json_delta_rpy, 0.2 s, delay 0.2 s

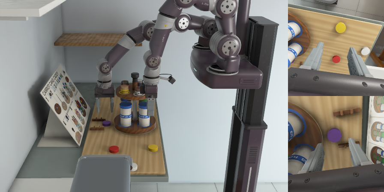R 572 -16 96, 0 0 -100, 100 3 0, 56. L 360 213 197, 1 -1 -100, 1 100 -1, 56. Base. Camera 436 1548 798, -3 -93 -37, -100 3 1

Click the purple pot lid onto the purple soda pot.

{"right": {"position": {"x": 0.0, "y": -0.1, "z": -0.4}}, "left": {"position": {"x": -1.8, "y": 2.6, "z": -35.2}}}
